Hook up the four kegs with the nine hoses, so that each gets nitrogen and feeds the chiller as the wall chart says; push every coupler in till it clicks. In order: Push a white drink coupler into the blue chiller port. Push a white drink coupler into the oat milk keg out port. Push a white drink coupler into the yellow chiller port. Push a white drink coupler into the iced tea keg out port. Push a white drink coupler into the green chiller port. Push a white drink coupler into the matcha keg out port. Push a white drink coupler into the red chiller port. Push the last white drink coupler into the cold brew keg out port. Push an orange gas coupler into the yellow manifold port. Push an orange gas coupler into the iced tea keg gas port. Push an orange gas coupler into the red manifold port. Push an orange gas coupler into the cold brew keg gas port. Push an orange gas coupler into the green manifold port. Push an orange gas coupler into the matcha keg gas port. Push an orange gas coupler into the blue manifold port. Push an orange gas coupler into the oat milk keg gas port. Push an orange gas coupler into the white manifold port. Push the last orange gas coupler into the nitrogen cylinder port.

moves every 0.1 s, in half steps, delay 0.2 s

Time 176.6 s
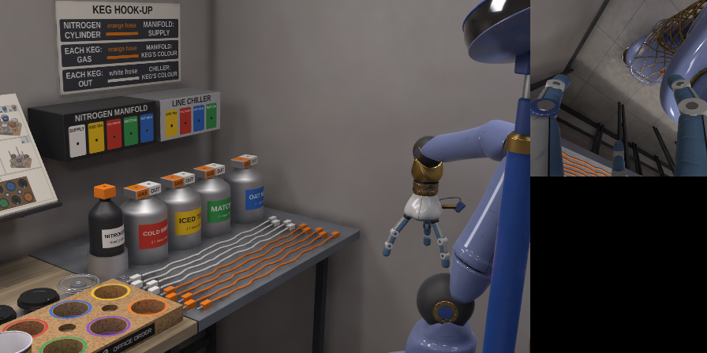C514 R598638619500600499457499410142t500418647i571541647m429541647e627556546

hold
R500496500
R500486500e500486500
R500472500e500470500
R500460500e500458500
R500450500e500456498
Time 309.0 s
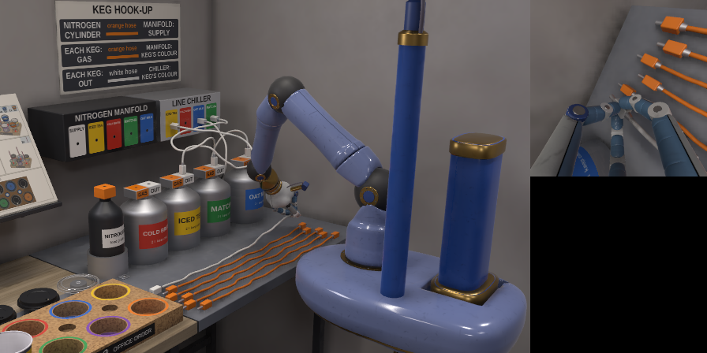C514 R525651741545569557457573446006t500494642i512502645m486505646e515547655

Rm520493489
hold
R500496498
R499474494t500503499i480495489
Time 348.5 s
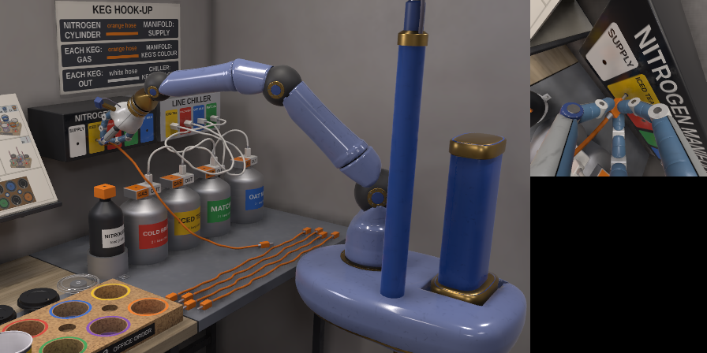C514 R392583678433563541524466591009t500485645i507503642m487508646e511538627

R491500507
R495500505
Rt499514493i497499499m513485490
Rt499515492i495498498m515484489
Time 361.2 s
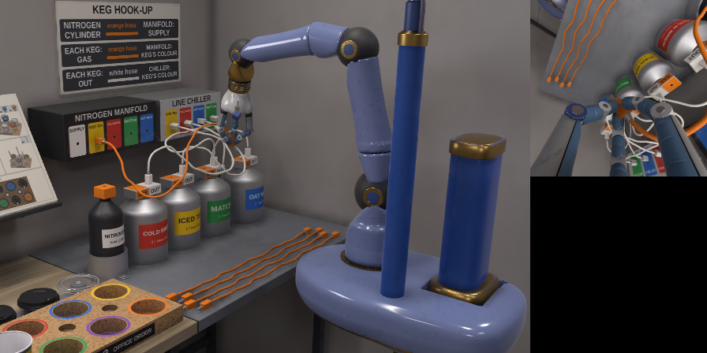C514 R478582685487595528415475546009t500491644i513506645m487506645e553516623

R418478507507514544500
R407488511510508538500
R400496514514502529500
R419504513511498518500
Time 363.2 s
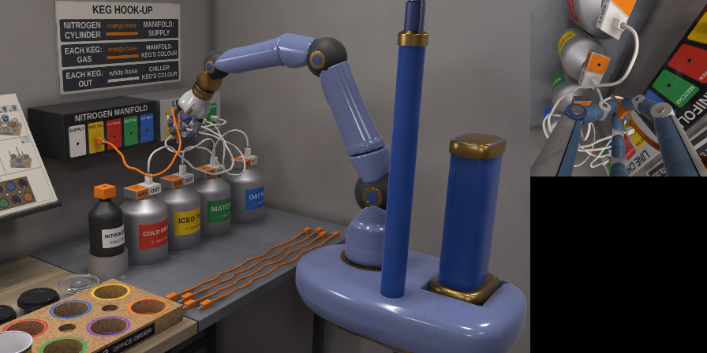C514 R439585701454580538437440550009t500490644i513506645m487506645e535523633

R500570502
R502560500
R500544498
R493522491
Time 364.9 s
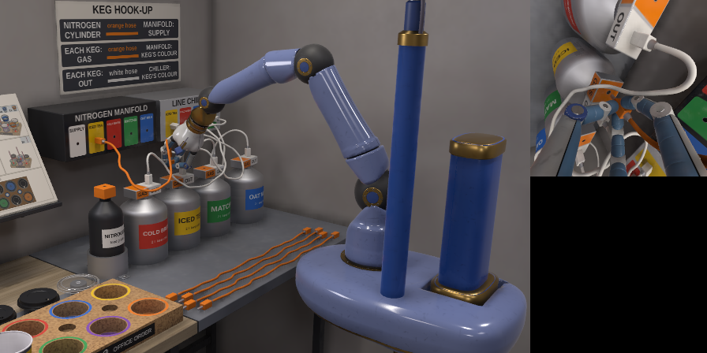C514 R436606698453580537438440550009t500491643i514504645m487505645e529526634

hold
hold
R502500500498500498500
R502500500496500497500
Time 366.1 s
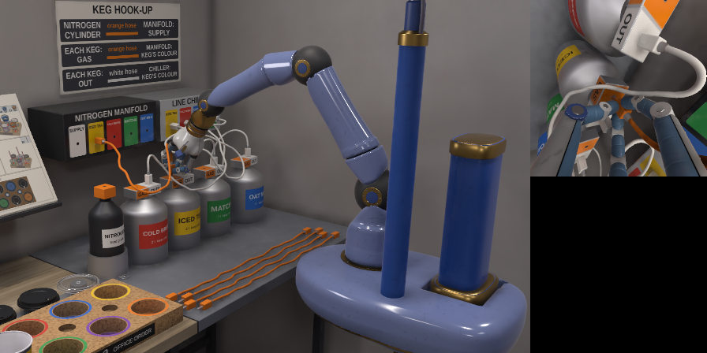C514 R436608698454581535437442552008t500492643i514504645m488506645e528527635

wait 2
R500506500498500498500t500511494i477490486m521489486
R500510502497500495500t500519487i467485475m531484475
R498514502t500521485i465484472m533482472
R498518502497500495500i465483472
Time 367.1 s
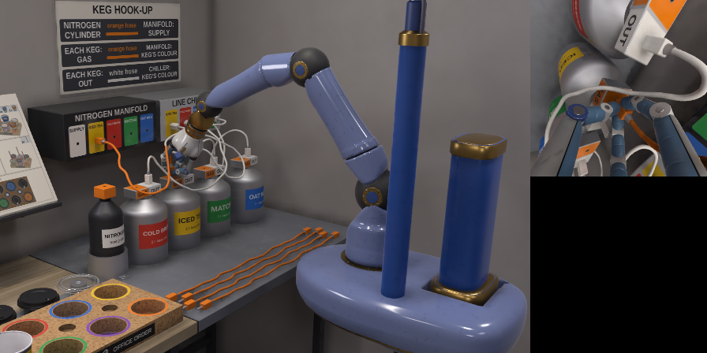C514 R436611698456583534436445553006t500494642i513505645m488506645e526529637

hold
R497518504
hold
hold
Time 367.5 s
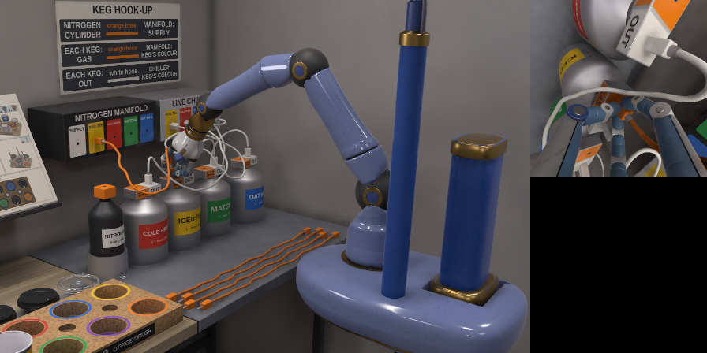C514 R436612698456583533436445553006t500495642i513505645m488506645e526529637

hold
R497512504t500515490i468485476m530484476
R497508504t500504497i482492489m517491489
R497506504t500489503i499503499m500501499
R500506502t500484505i506507502m493505502
R504498499t500483505i506508502m492506502
R511484494i506508502m493506502
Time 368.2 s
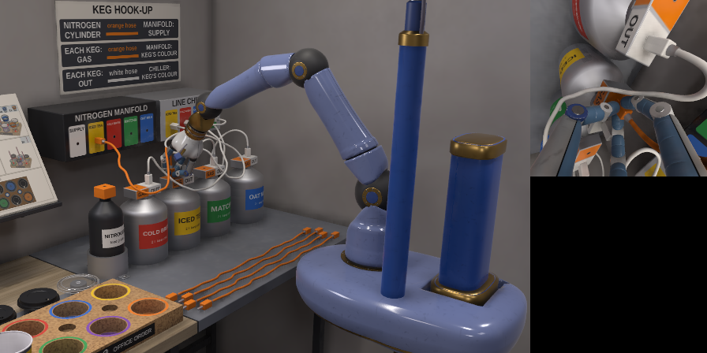C514 R436612698456584533436445554011t500490643i515505645m487506645e526529637

R518468487500500498500t500487504m497503501
R525452482t500495502i501501500m501500500
R528424480t500506499i494495498m507496498
R530402479t500513495i487491494m513492494
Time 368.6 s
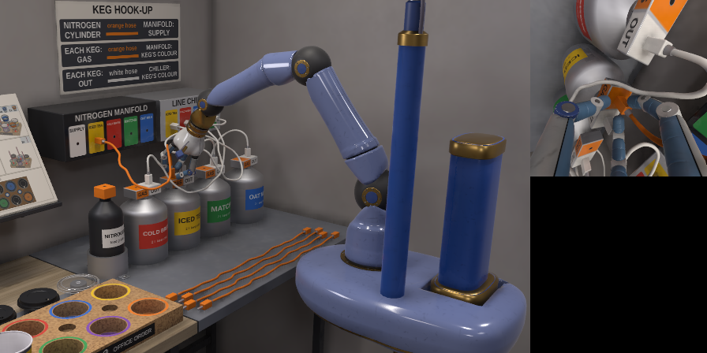C514 R438607697457584533435446554032t500475647i519513647m480512647e530526634

R534390479501496496500t500502499i500499500m501499500
R544390481503494492500t500498501i504502502
R573416490509488483500
R600448498513482472500t500499501
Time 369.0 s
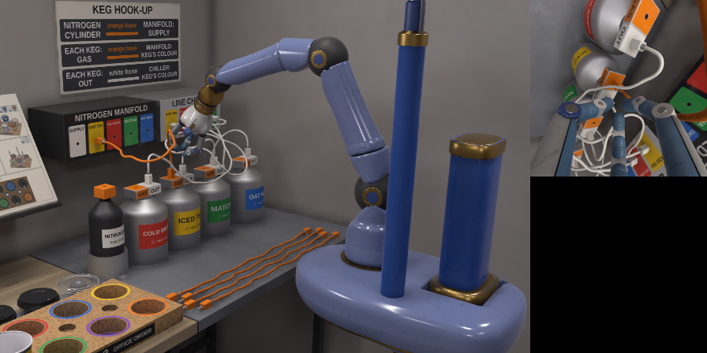C514 R445587692458584533434446552015t500482645i512507644m487507644e541520629

R615474505512476461500
R616490507509474455500
R608498509504474450500
R600500510500474449500
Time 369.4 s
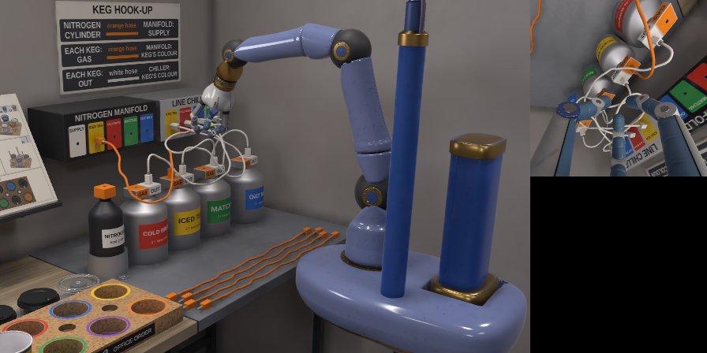C514 R463578691468588535420455540024t500479647i518510647m483510646e550516625

R596500510498472449500
R596500508498472449500
R596502510496472449500
R595510513496470451500
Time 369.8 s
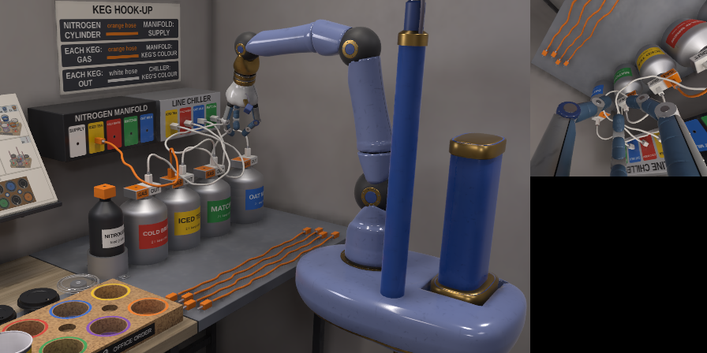C514 R488578693495595532403489519024t500480646i518510647m483510646e555515624

R594530521498466453500
R591550529501462458500
R575574539504460462500
R559594546506458464500
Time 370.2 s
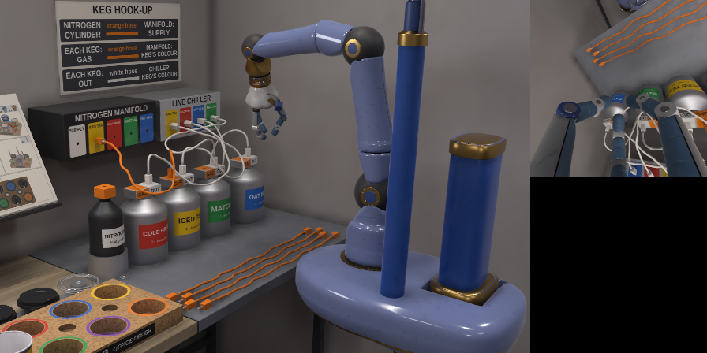C514 R508582696519593532402521496024t500480646i518510647m483510646e558515624

R549604548506458464500
R545608550505460466500
R543608550504462466500
R543610550501464468500e437522538
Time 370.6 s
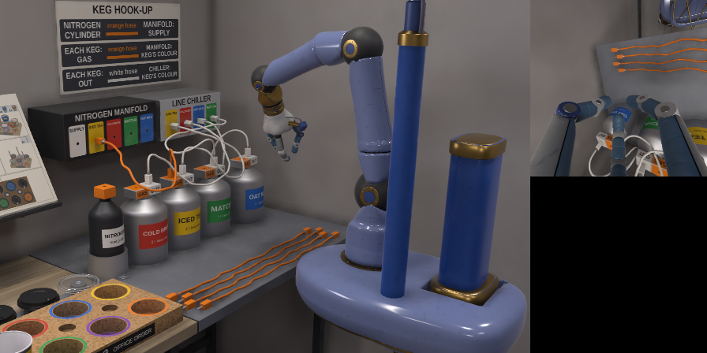C514 R519598705529586541414542473024t500480646i518510647m483510646e555516626

R543610550499468467500e426532545
R543610550497474467500e420544556
R540612551495480469500
R532614550496484475500
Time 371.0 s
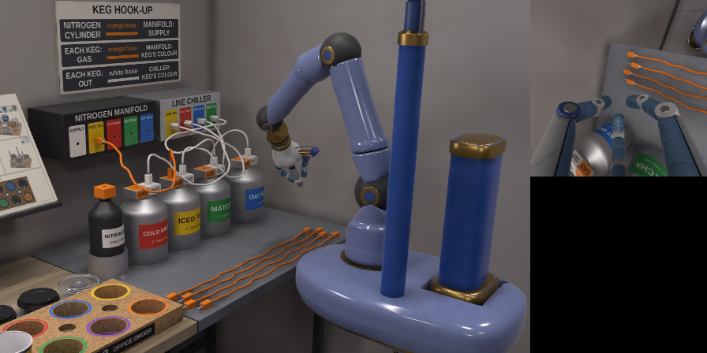C514 R529623717539577551438563452024t500480646i518511647m483510646e538523637

R513616543498490488500
R496616534
R488590524500498500500
R486558514
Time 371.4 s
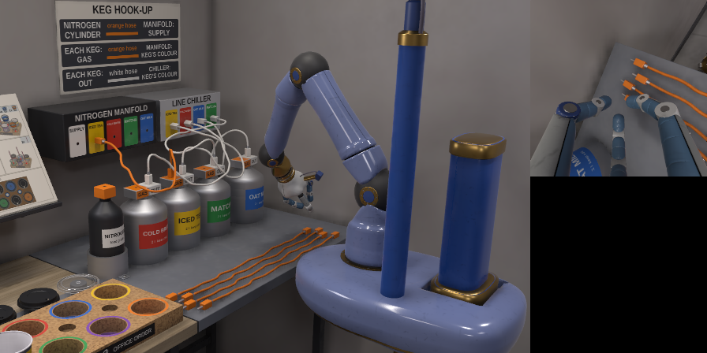C514 R534643726545572552452569446024t500480646i518510647m483510646e526534648

R491528505
hold
hold
hold
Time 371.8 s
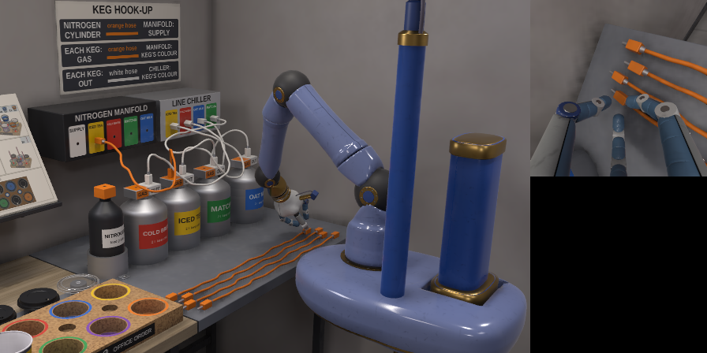C514 R532657729545572552453569445024t500480646i518510647m483510646e517544654

R507502509498492502500
R514504516495484503500
R519510519495482503500
R519514519495488503500
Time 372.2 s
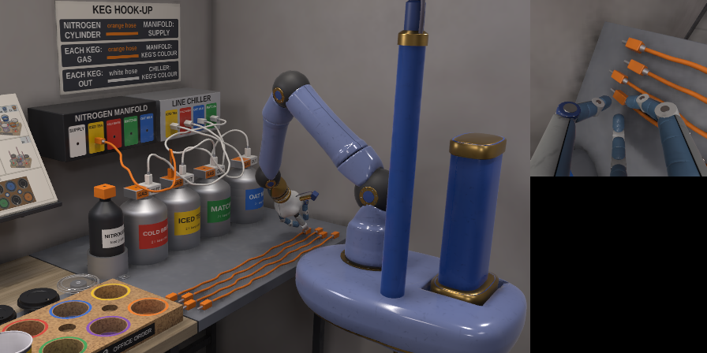C514 R533657730543573553455568443024t500480646i518510647m483510646e518544654

R512518514498494502500
R507518507
R502516500502498502500
R500514500
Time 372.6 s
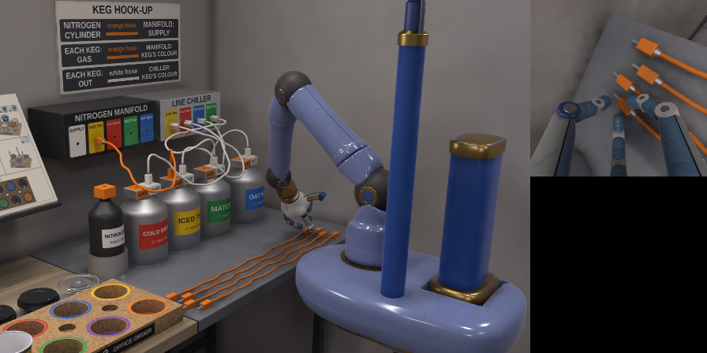C514 R536660734538575554458566438024t500480646i518510647m483510646e518546656

R500508500
R500506500
Ri499501500
Rm499501500
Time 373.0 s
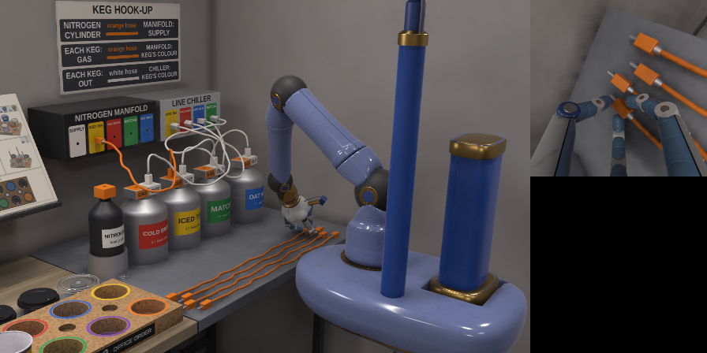C514 R536663734537575555458566438024t500480646i518509647m483510646e516547656

hold
R500502502
Rt500503500i497501500m502500500
Rt500505500i495499500m503499500
Ri496499500
Rt500501500i499501500m500500501
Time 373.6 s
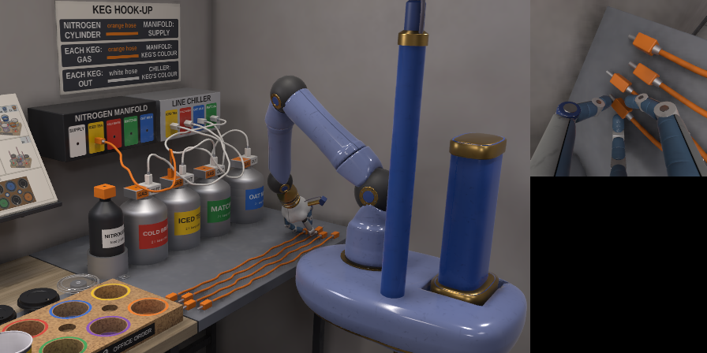C514 R536663734537575555458566438022t500481646i517508646m483509646e516547656

Rt500504498i494498497m505497498
Rt500509496i487495494m512493494
Rt500513493i482491490m517490490
Rt500512494i482492490m518491490
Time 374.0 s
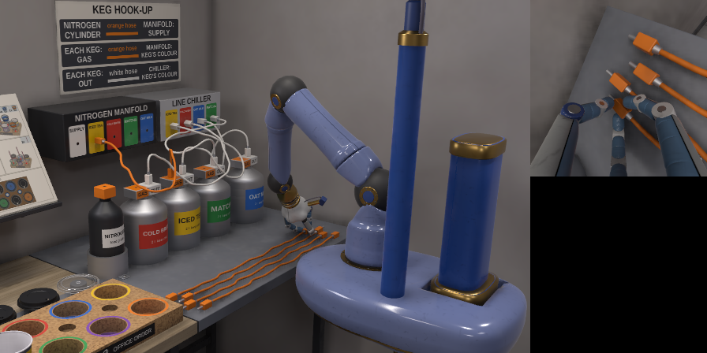C514 R536663734537575555458566438015t500485646i514506646m485508646e516548656

Rt500508496i484493491m516493491
R500492500t500506497i485495492m515494492
R500484500t500507496i484494491m516493491
R502470500t500508496i482493490m517493490
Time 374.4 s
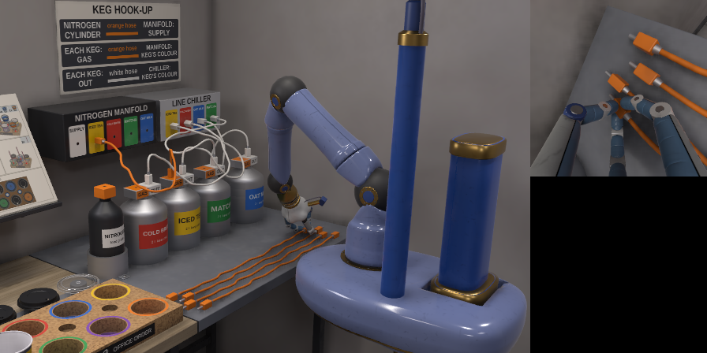C514 R536663734537575555458566438009t500491643i513504645m486505645e516547656

R500462502
R500460502498500498500
R500464502499502496500
R500470500500502498500
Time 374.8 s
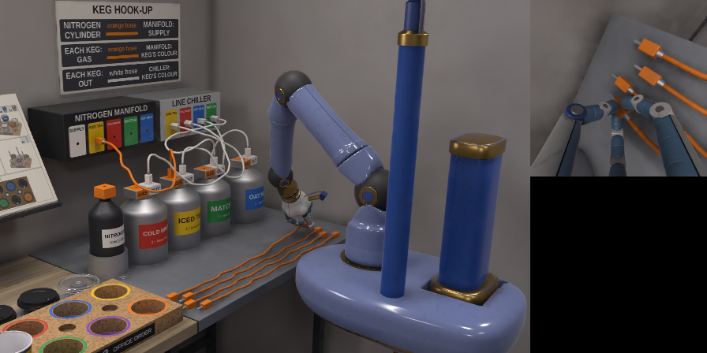C514 R536657734537575555458566438008t500491643i513504645m486505645e521542655

R500476500502500502500
R500486500
R500494500
hold
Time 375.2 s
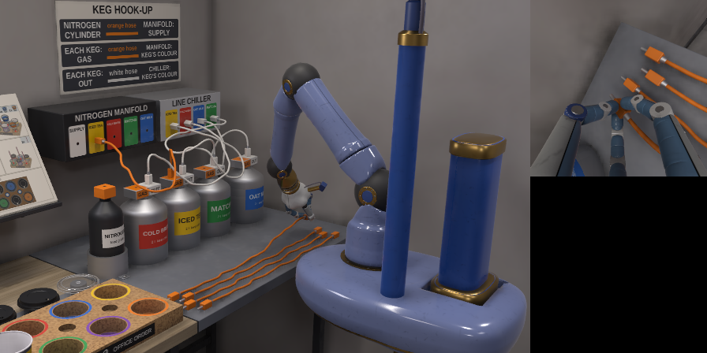C514 R536651734537575555458566438008t500491643i513504645m486505645e524538654

hold
R490476486
R481452470498498498500
R471428453494494497500
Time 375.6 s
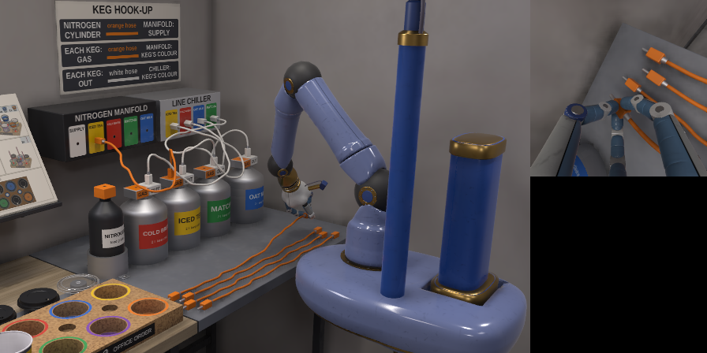C514 R535649733537575555458566438008t500491643i513504645m486505645e525537652

R466416446488490496500
R465410444483484493500
R465408442479480493500
R463408441477478492500
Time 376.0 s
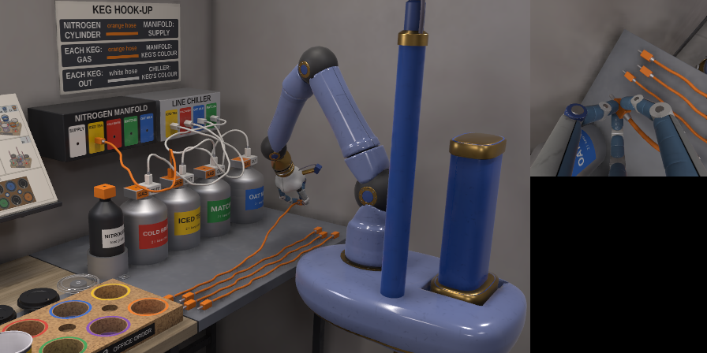C514 R528633722535577553465563431008t500491643i513504645m486505645e536525642

R463408441475474492500
R463408441475472492500
R463408443475470492500
R463408443473468492500
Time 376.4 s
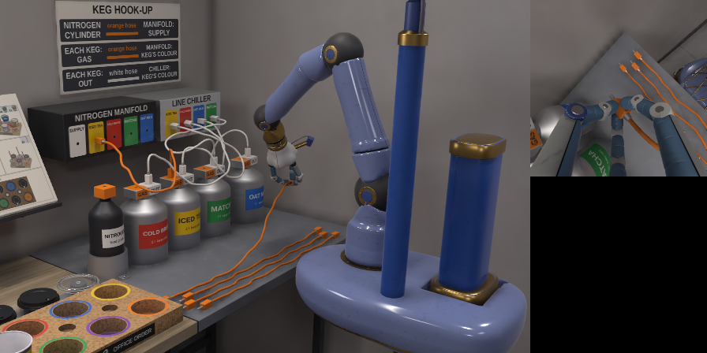C514 R520614710530584546482552417008t500491643i513504645m486505645e549518632

R461408443473468494500
R454412444474466496500
R442420446476464498500
R425434451479460503500
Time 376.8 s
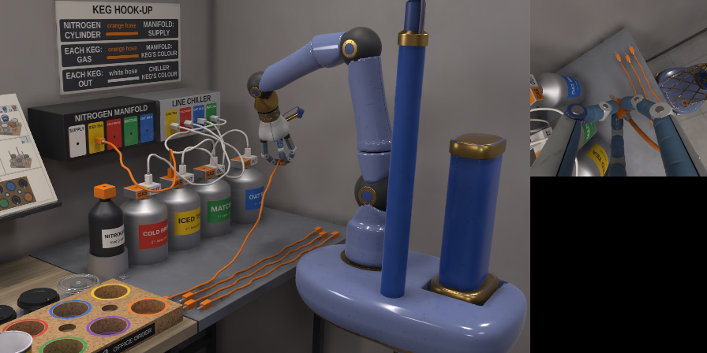C514 R512596697524590537505537407008t500491643i513504645m486505645e556515625

R411450459484458510500
R402468466492458515500
R397478471497458520500
R397484475500458522500
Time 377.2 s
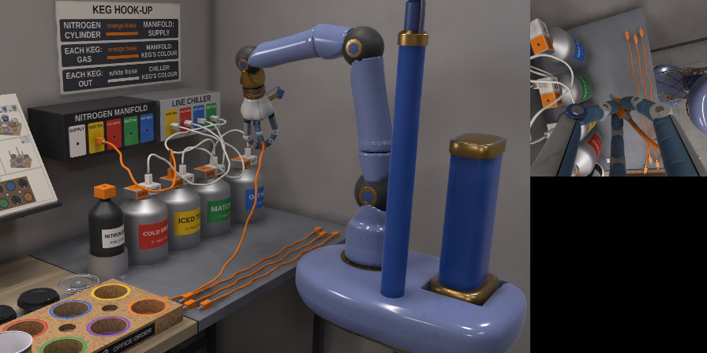C514 R497585689512594532528528408008t500491643i513504645m486505645e556515624

R396486477506458525500
R396486477510460526500
R397486475512460526500
R395486475516462529500
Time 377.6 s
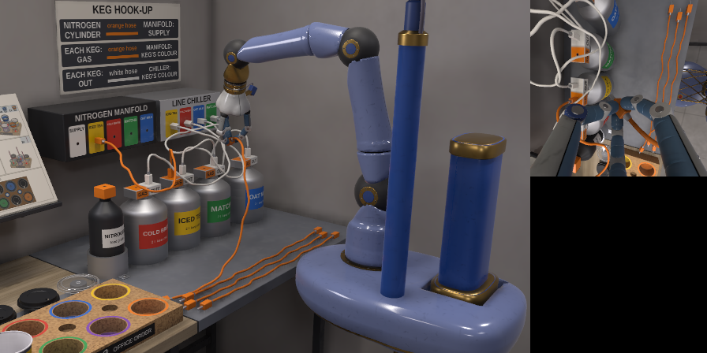C514 R472582683485593535551537422008t500492643i513504645m486505645e553516624

R393484474519464530500
R393484474521468530500
R392488476525470530500
R391492484527474531500
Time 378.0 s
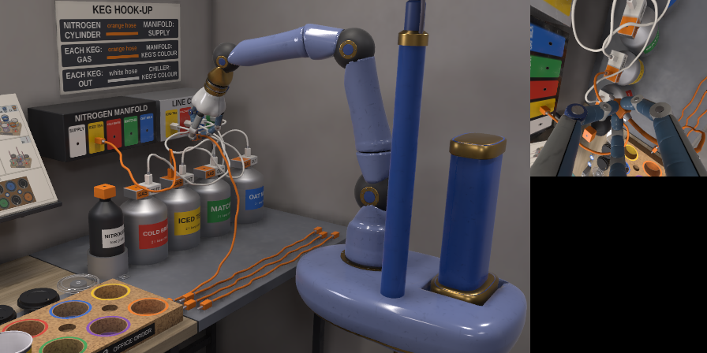C514 R452579679463585538560553440008t500492643i513504645m486505645e551516625

R390498492527478531500
R393510513518486523500
R398522532512494516500
R402530553
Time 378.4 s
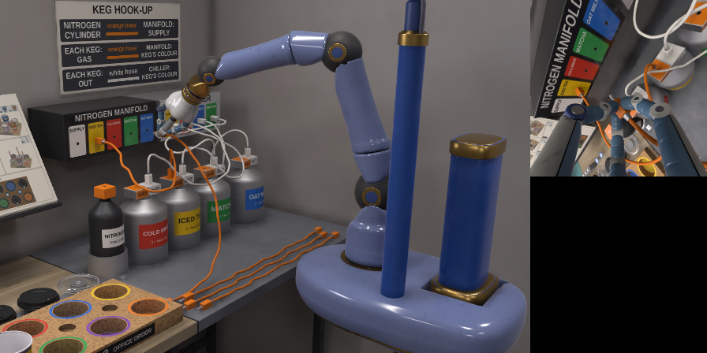C514 R429577676441568544556574462008t500492643i513504645m486505645e544518626

R409532558503500507500
R433524550
R458514534
R481504517
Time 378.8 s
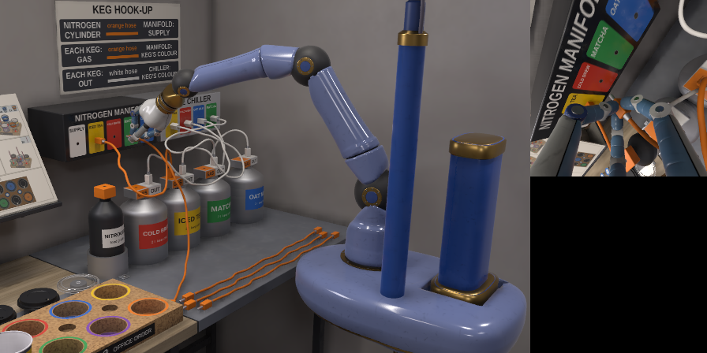C514 R410583686437564545553577465008t500492643i513504645m486505645e527527633

R493502507500500502500
hold
hold
hold
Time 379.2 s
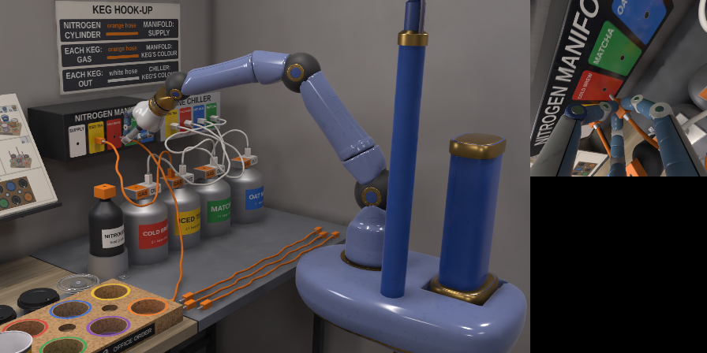C514 R406584689437563545552578465008t500492643i513504645m486505645e522532637

hold
hold
hold
hold
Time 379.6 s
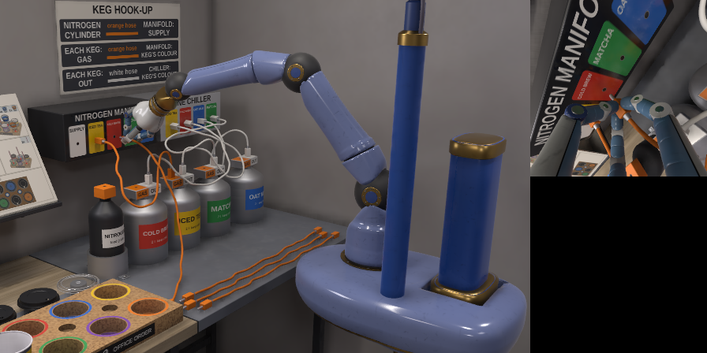C514 R406584689437563545552578465008t500492643i513504645m486505645e522532637

hold
hold
hold
R493500503
